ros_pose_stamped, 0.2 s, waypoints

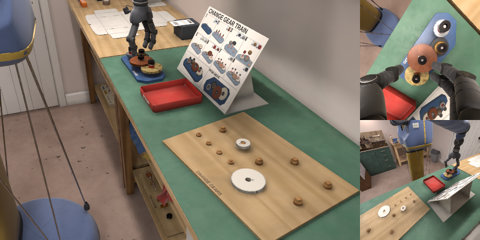R 566 193 978, -1 1 -100, 75 66 0, 67, tips 0 -52 177, 15 37 178, -15 37 178. Base. Camera 317 -1288 1571, 23 81 -54, 96 -27 1
pose: {position: {x: 0.5660, y: 0.1930, z: 0.9785}, orientation: {x: -0.413, y: -0.911, z: -0.001, w: 0.006}}
gripper: {position: 0.0665}
thumb: {thumb_x: 0.0000, thumb_y: -0.0517, thumb_z: 0.1767}
index: {index_x: 0.0152, index_y: 0.0373, index_z: 0.1781}
middle: {middle_x: -0.0152, middle_y: 0.0373, middle_z: 0.1781}
base: {forward: 0.0000, left: 0.0000, turn_left: 0.000}

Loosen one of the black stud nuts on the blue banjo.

pose: {position: {x: 0.5595, y: 0.2082, z: 0.9786}, orientation: {x: -0.421, y: -0.907, z: -0.005, w: 0.005}}
gripper: {position: 0.0504}
thumb: {thumb_x: 0.0000, thumb_y: -0.0397, thumb_z: 0.1767}
index: {index_x: 0.0152, index_y: 0.0323, index_z: 0.1781}
middle: {middle_x: -0.0152, middle_y: 0.0323, middle_z: 0.1781}
base: {forward: 0.0000, left: 0.0001, turn_left: 0.000}
